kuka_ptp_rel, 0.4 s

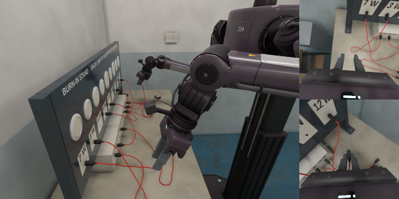R joints 5 26 18 94 -30 -74 60, 535 -508 172, 39 -39 -84, -70 -72 1, 12. L joints 41 81 -43 121 -71 -20 121, 466 345 258, 41 0 -91, 0 -100 0, 30. Torso joints 849. Base. Camera 495 669 596, -3 -90 -43, -100 3 -1

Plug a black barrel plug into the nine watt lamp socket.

R: PTP_REL {A1 13.36, A2 -2.56, A3 6.51, A4 -11.44, A5 -23.98, A6 8.31, A7 -15.17}
R: GRIP(0.0)
L: PTP_REL {A1 0.02, A2 0.10, A3 0.04, A4 0.13, A5 -0.04, A6 0.05, A7 0.10}
